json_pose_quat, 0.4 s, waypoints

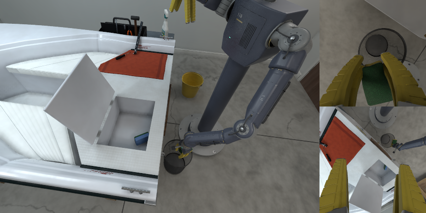R 429 -124 1297, 0 0 -100, -8 100 0, 110. L 493 223 447, 15 -8 -99, -7 -100 7, 41. Camera 893 575 1630, -30 -55 -78, -90 42 5
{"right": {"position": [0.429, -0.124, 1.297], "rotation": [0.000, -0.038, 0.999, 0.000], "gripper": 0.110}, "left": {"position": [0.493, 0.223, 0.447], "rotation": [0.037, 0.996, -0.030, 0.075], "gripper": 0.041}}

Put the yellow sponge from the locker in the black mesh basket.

{"left": {"position": [0.478, 0.184, 0.369], "rotation": [0.021, 0.991, -0.026, 0.129], "gripper": 0.039}}
